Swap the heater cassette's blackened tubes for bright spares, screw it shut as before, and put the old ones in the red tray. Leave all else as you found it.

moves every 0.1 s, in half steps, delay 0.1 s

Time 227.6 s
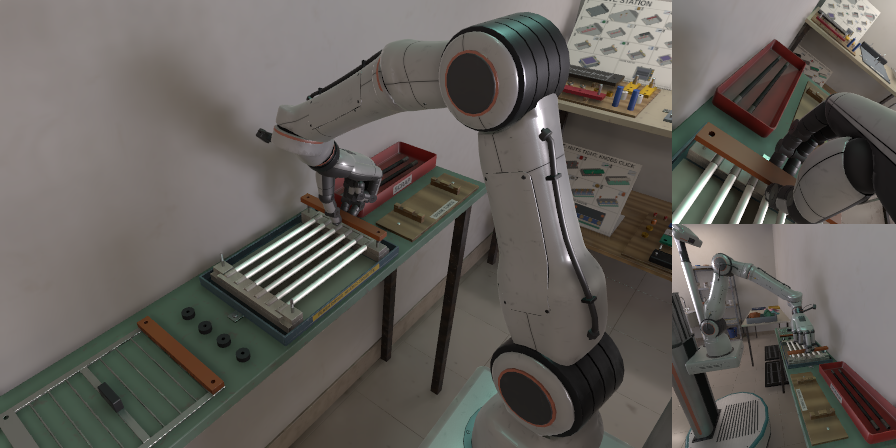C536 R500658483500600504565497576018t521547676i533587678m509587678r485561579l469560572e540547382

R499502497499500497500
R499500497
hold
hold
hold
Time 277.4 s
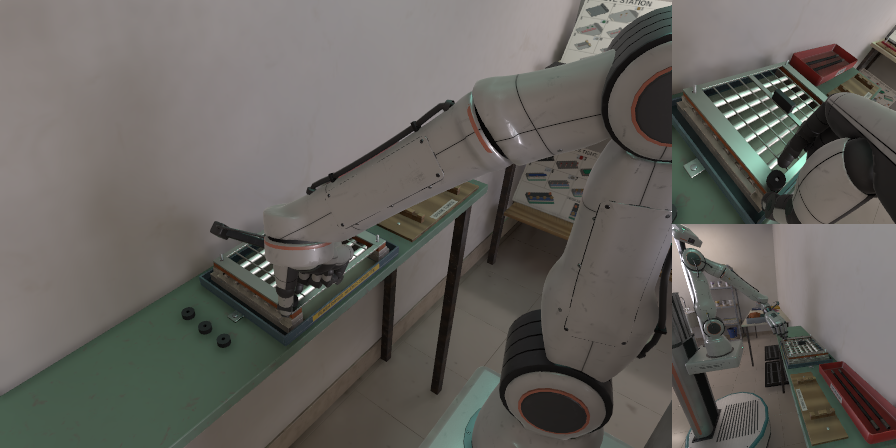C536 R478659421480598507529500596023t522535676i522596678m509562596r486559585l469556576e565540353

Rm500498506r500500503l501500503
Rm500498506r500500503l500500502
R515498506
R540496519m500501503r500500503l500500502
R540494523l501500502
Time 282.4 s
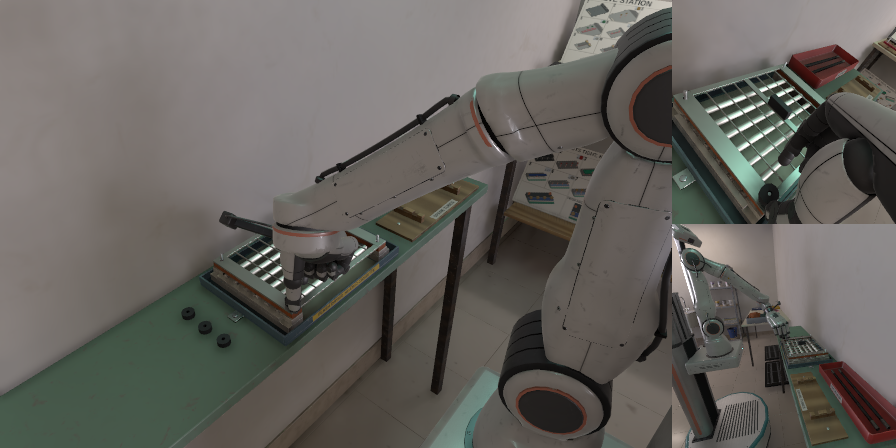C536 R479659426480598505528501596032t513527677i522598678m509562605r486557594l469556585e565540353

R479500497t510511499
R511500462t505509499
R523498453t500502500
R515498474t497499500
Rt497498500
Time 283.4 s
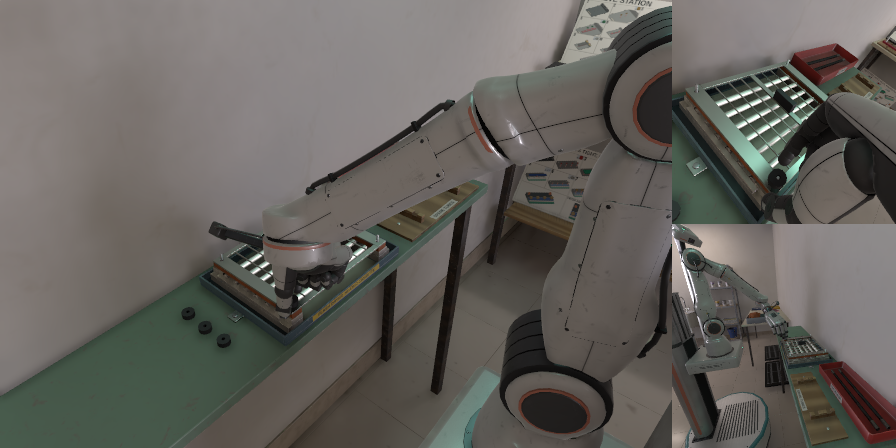C536 R478659421480598506528500596024t522535676i522598678m509562605r486557594l469556585e565540353

R529498526
R493498517
R467500513
R457500514
R457500514t508505500
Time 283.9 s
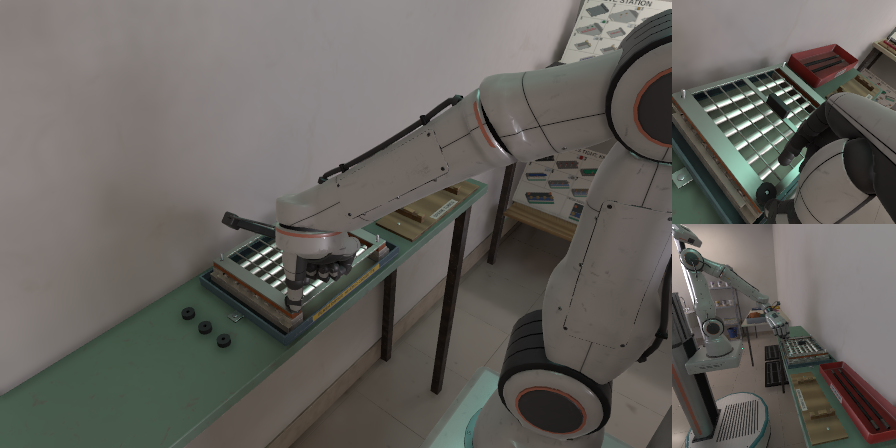C536 R480659426480598505528501596030t514528677i522598678m509562605r486557594l469556585e566540353

R465502508t510510500
R496500479t506511499
R526498455t501505500
R549498476t498500500
R555500514t498498500
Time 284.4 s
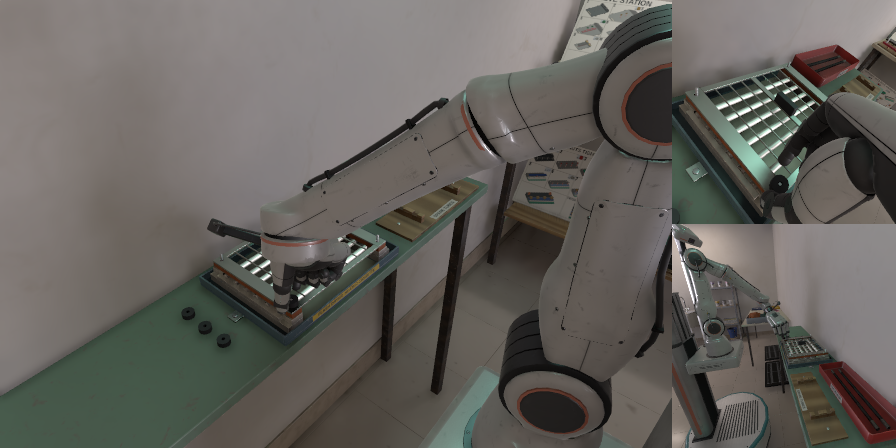C536 R478659422480598506529500596021t524537677i522598678m509562605r486557594l469556585e564540354

R527500525t498498500
R492500518t499499500
R467500513
R457500514
R455500513t508505500
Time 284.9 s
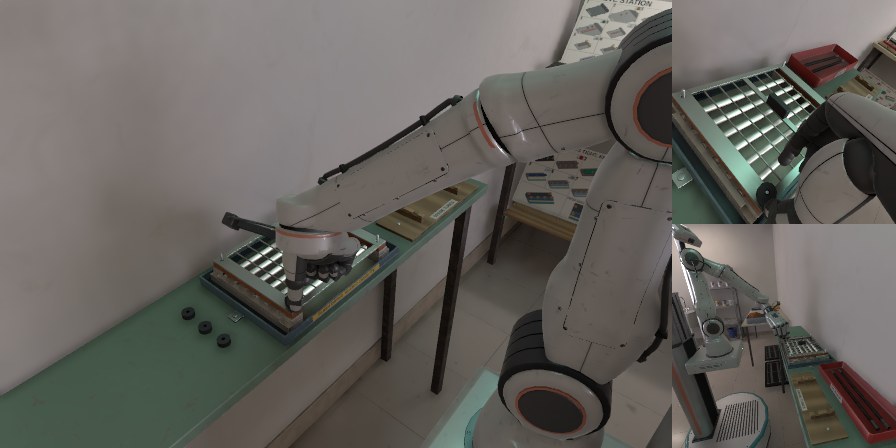C536 R480659426480598505528501596030t514529677i522598678m509562605r486557594l469556585e566540353

R465500508t510510500
R495500481t507511499
R525500457t501504499
R549498476t498500500
R556498512t497498500
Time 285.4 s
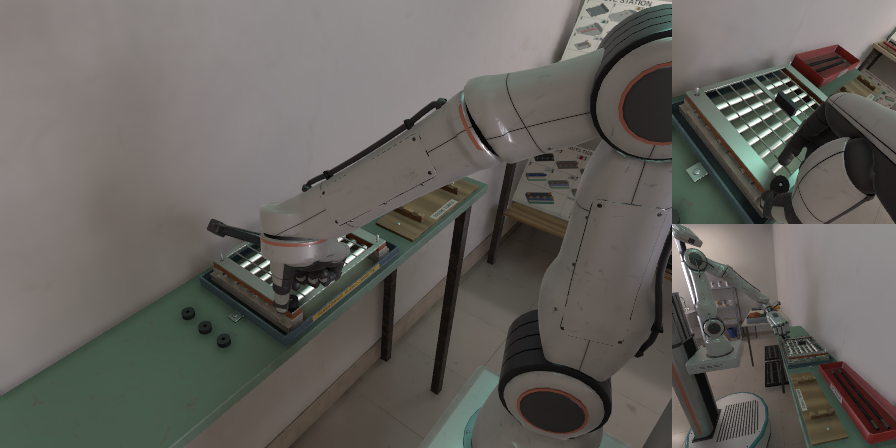C536 R478660422480598506529500596021t524537676i522598678m509562605r486557594l469556585e563540354

R529500526t498498500
R492500518
R465500512
R455500513
R455500513t508505500
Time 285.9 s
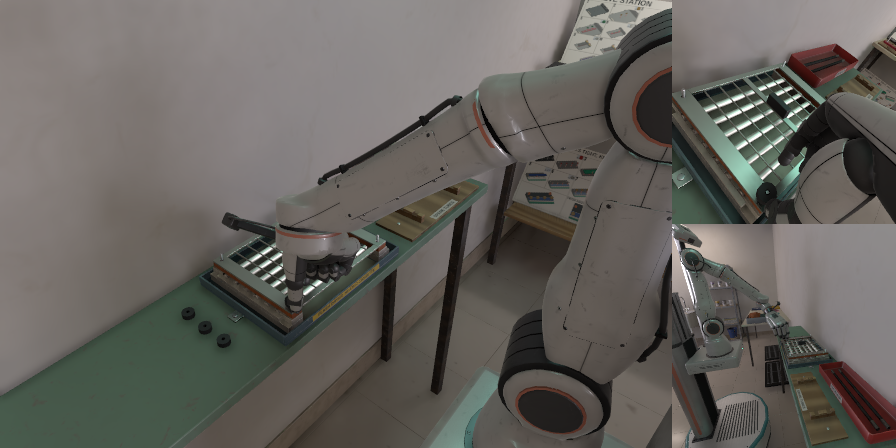C536 R480660426480598505528500596030t514529676i522598678m509562605r486557594l469556585e566540353

R465500508t510510500
R496500479t507511499
R525498457t502504500
R548498477t498499500
R555498514
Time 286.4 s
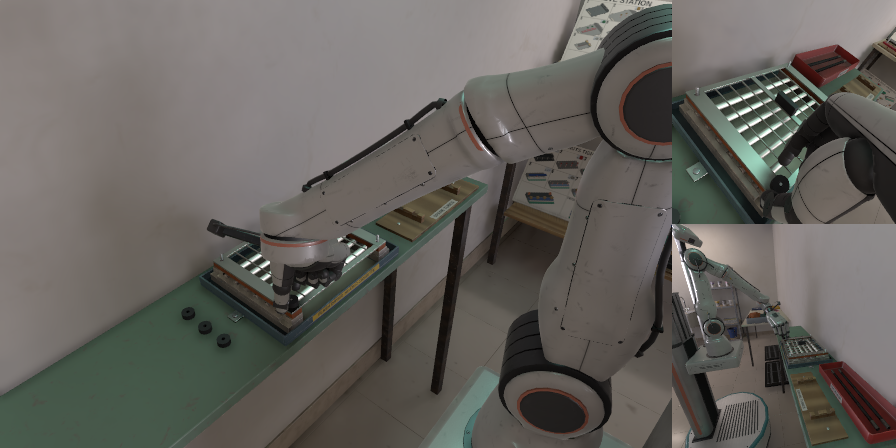C536 R478659422480598507529500596021t524537676i522598678m509562605r486557594l469556585e564540354

R529500526
R492500518
R467500513
R455500513
R455500513t508505500
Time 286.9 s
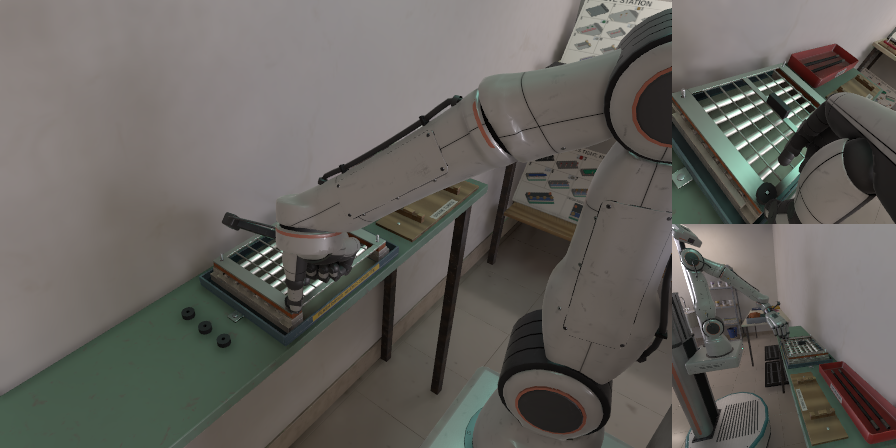C536 R480659426480598505528501596031t514528677i522598678m509562605r486557594l469556585e566540353

R465500508t510510500
R496500479t506511499
R526500455t501504500
R549498476t498500500
R555498514t498498500
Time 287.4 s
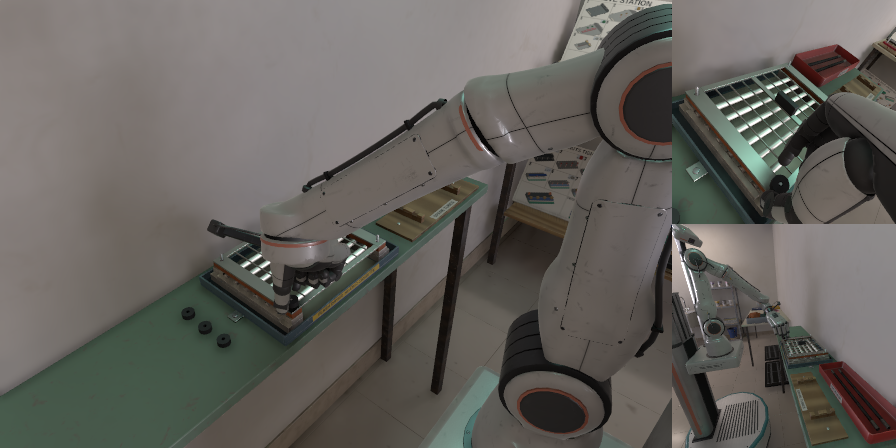C536 R478660422480598506529500596022t524537677i522598678m509562605r486557594l470556585e564540354

R527500525t498498500
R492500518
R467500513
R457500514
R455500513t508505500
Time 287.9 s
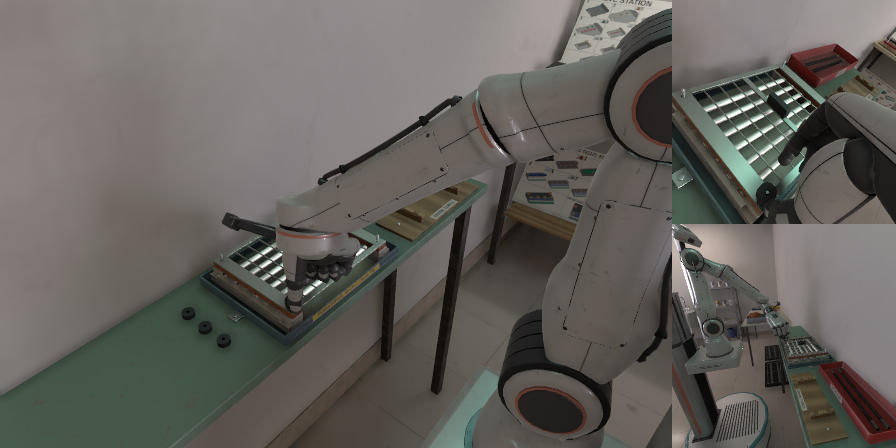C536 R480660426480598505528501596030t514528677i522598678m509562605r486557594l470556585e566540353

R465500508t510510499
R495500481t507512499
R524500456t502505499
R547498474t498500500
R556498512t497497500
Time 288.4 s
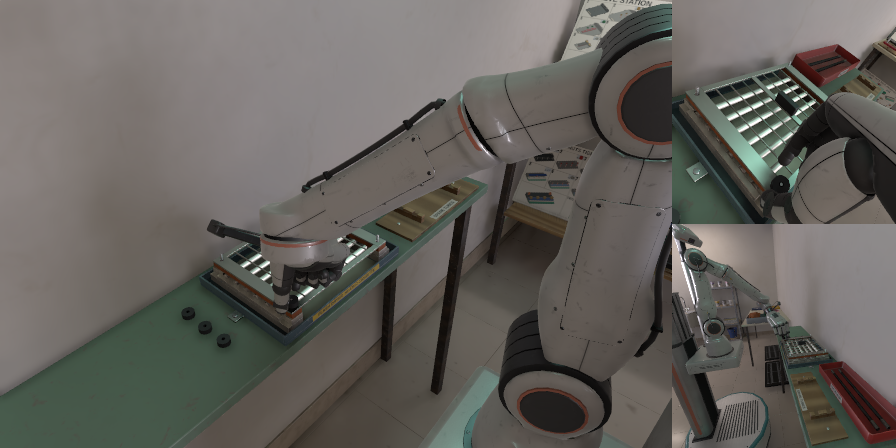C536 R477660422480598506529500596021t524538676i522598678m509562605r486557594l470556585e563540354

R530500524
R492500518
R466500515
R457500514
R457500514t508506501
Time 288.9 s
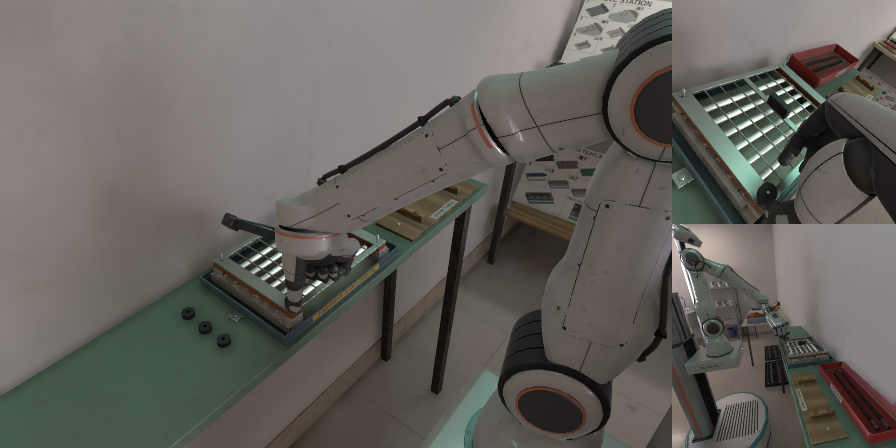C536 R479660426480598505528501596031t514528677i522598678m509562605r486557594l470556585e565540353

R465500508t509511500
R496500479t506512499
R521498452t502505499
R521498461t499499500
Rt498497500
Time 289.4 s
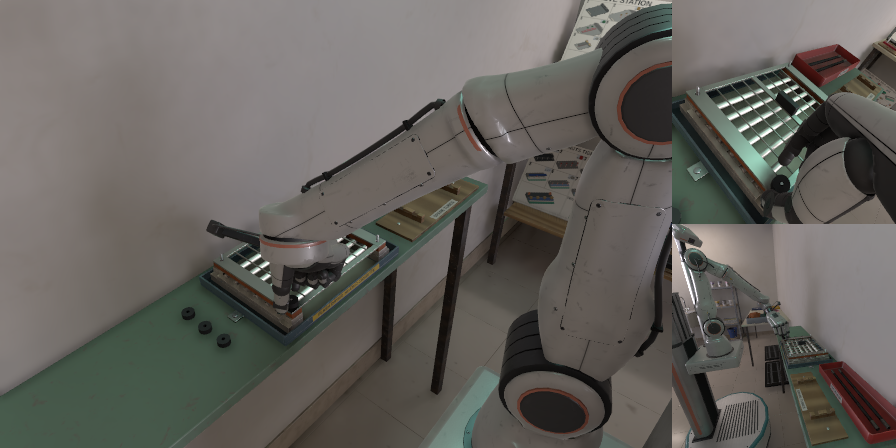C536 R477660421480598507529500596021t524538676i522598678m509562605r486557594l469556585e563540354

R500500500t498497500
hold
hold
hold
R529498514
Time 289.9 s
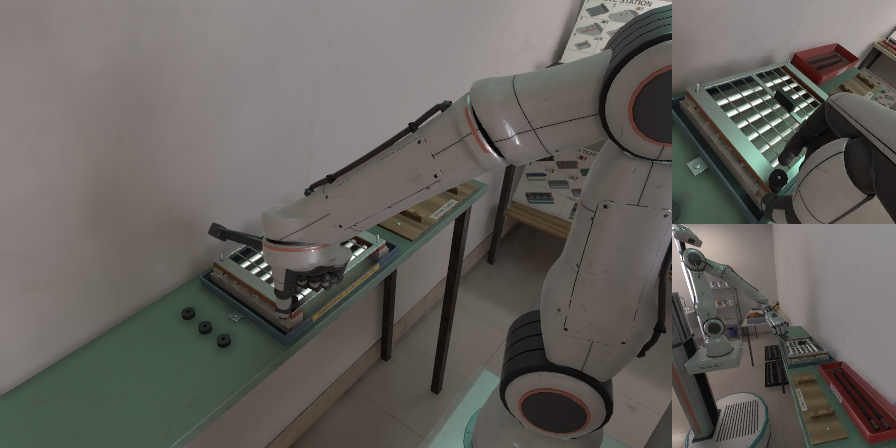C536 R477660421480598506529500596024t522535676i522598678m509562605r486557594l470556585e565540353

R550498529
R530498527
R493500517
R465500512
R455500513
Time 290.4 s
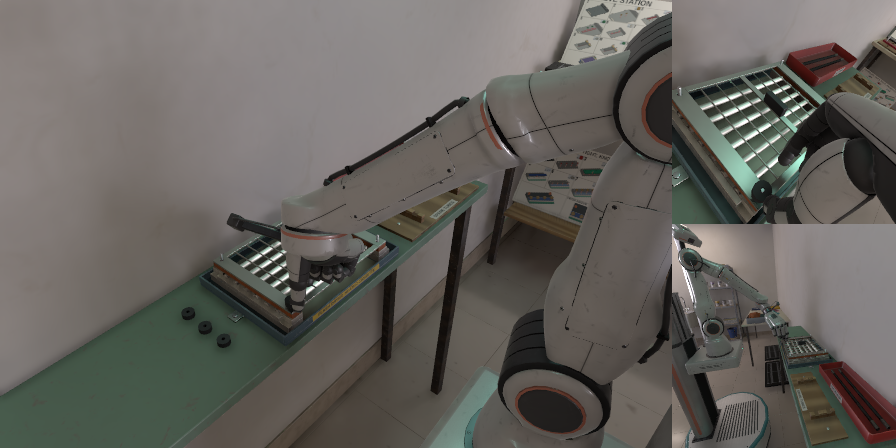C536 R481660425480598505528501596027t516532676i522598678m509562605r486557594l470556585e567540352

R457500514t508506500
R467502509t509511500
R497500477t506511499
R525498454t501503500
R549498476t498499500
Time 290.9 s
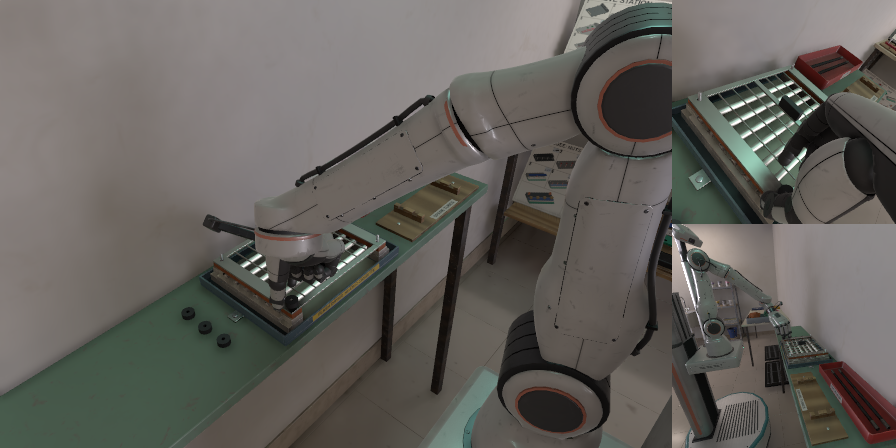C536 R475660424480598506529500596021t524537676i522598678m509562605r486557594l470556585e561540355

R557500513t497497500
R530500524
R492498518
R464500514
R457500514
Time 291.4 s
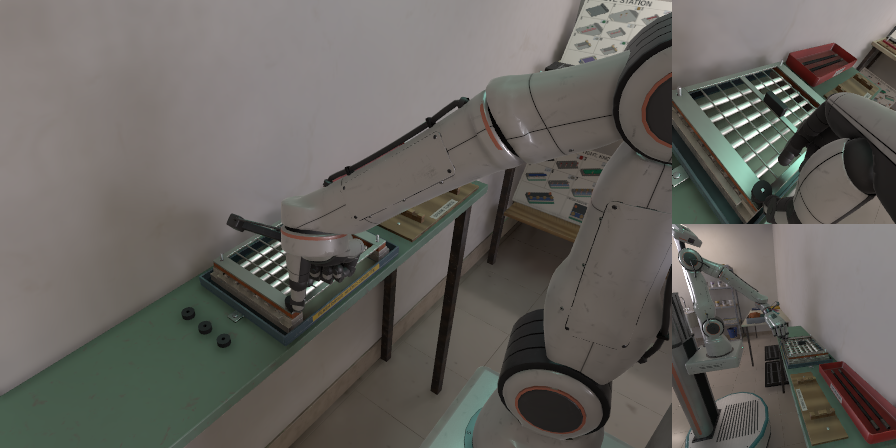C536 R481660426480598506528500596027t516532676i522598678m509562605r486557594l470556585e567540352

R458502512t508505500
R467502509t510510500
R496500479t507511499
R525498454t502505500
R549496476t498500500
